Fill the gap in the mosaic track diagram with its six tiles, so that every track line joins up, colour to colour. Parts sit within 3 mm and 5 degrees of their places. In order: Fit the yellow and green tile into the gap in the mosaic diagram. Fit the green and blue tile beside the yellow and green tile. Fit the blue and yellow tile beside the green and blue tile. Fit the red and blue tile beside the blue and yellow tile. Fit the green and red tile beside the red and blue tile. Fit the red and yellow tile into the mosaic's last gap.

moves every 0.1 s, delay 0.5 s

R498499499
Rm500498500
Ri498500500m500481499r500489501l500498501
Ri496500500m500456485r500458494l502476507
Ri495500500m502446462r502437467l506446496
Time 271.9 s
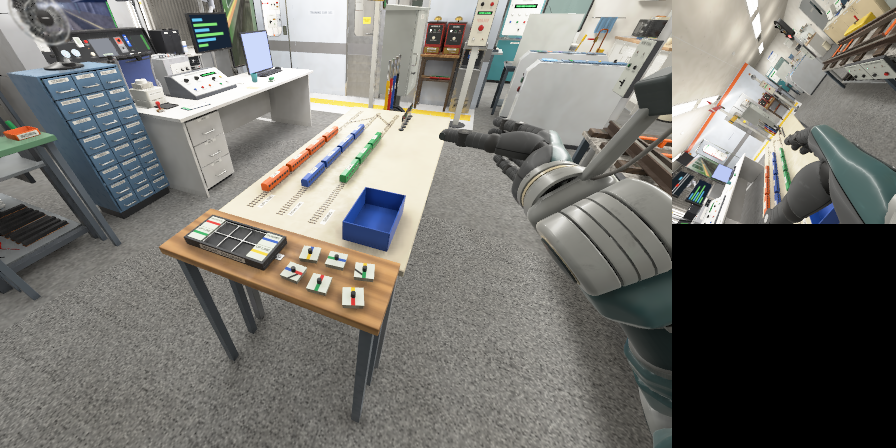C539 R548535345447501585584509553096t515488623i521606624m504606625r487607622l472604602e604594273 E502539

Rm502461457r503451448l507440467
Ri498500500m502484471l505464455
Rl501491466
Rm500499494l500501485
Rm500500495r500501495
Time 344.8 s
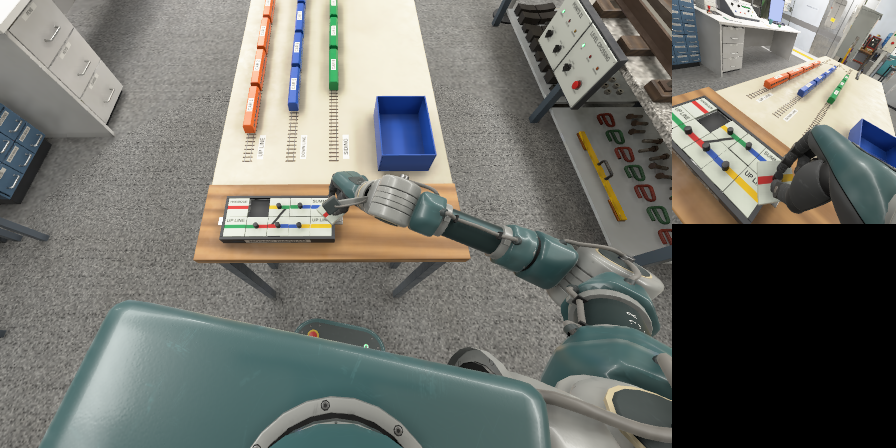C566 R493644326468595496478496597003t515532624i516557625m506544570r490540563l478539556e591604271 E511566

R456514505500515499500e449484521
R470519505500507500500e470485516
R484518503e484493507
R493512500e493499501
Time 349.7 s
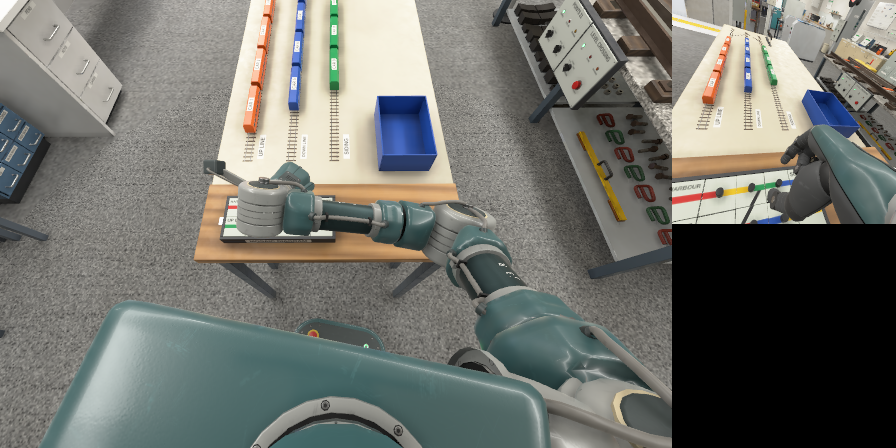C566 R472635329475595518550497586022t515521624i515573626m506544574r491540566l479539559e552607292 E511566

R524496493
R514498496
R506499498
R502500499
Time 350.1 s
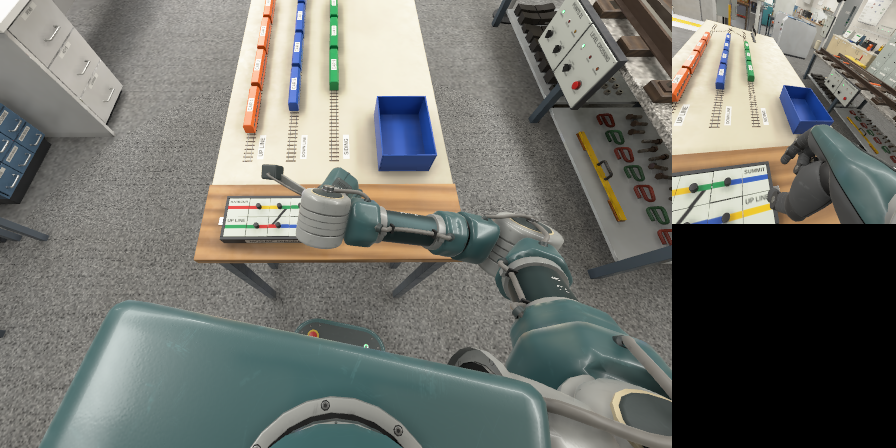C566 R498631323475595519554497584022t515521624i515573626m506544574r491540566l479539559e579604282 E511566

hold
R499500499500501500500
hold
hold
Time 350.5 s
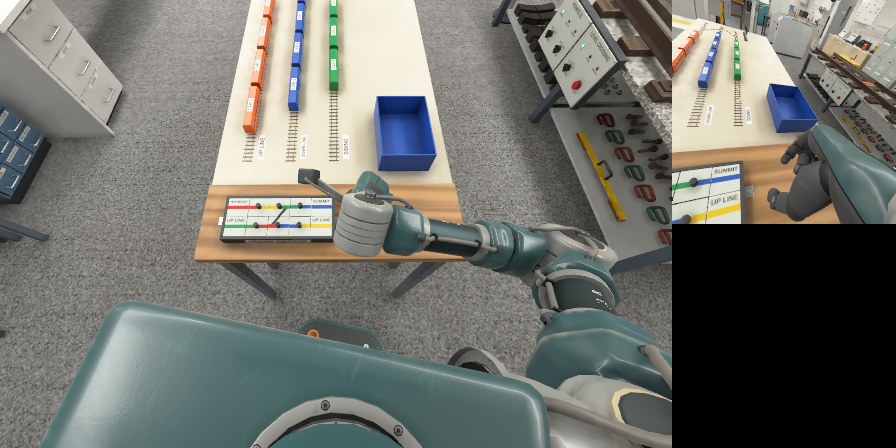C566 R508630321476595519555497584022t515521624i515573626m506544574r491540566l479539559e586603279 E511566

hold
hold
R498499500
hold
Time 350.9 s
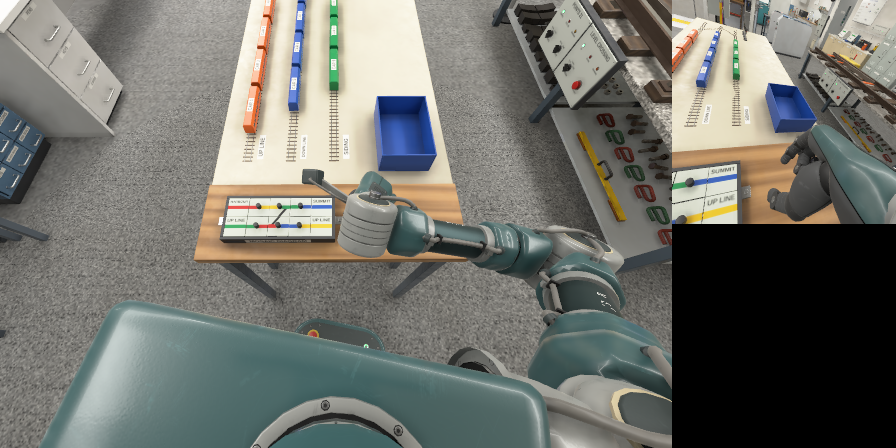C566 R509630321476595519555497583022t515521624i515573626m506544574r491540566l479539559e586602278 E511566

R498500499
hold
hold
hold
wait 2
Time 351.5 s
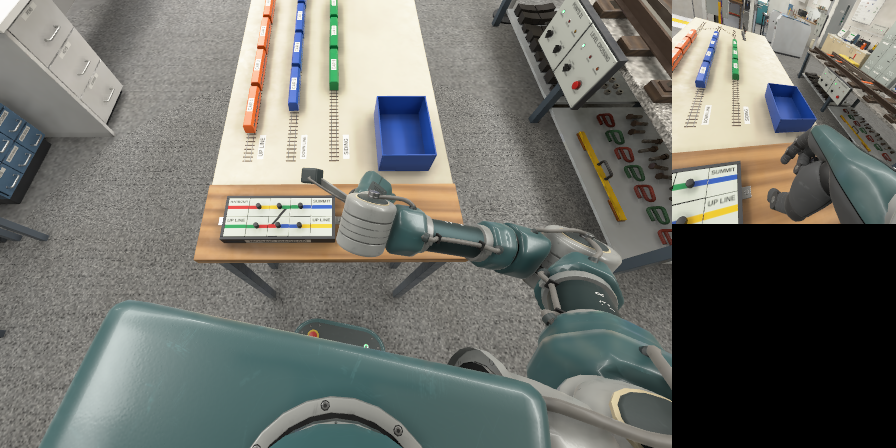C566 R508630321476595519555497583022t515521624i515573626m506544574r491540566l479539559e586603278 E511566

hold
hold
hold
hold
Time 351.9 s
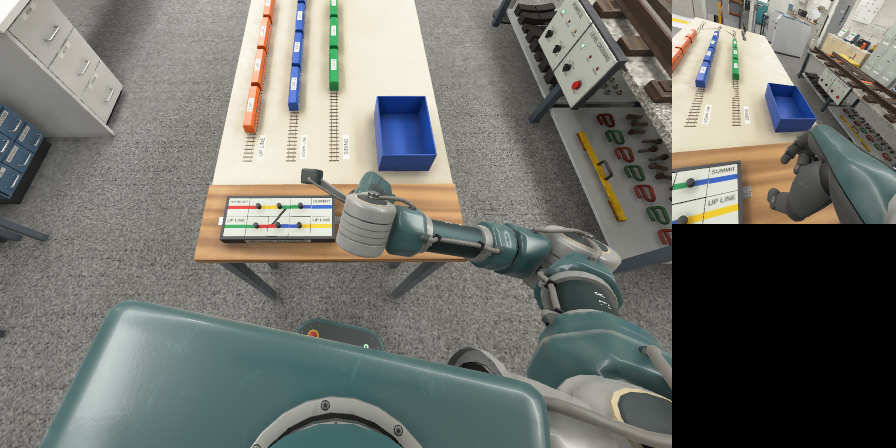C566 R508630321476595519555497583022t515521624i515573626m506544574r491540566l479539559e586603278 E511566

hold
hold
hold
hold
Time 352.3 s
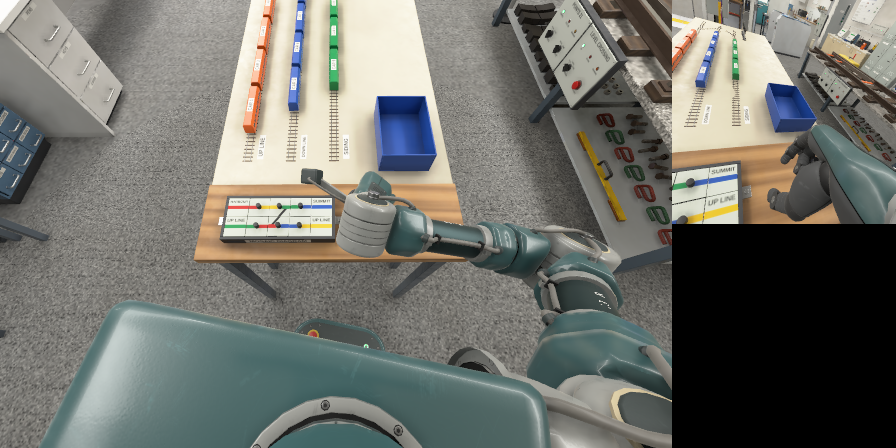C566 R508630321476595519555497583022t515521624i515573626m506544574r491540566l479539559e586603278 E511566

done
